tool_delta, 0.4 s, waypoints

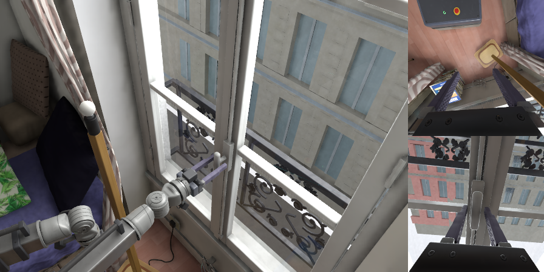R 52 823 703, 74 0 67, -67 0 74, 40. L -330 1061 493, 0 100 0, -44 0 90, 80. Camera 1832, 1 71 71, 100 -1 0

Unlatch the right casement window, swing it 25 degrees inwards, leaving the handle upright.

R499500508500500500489 L500500500
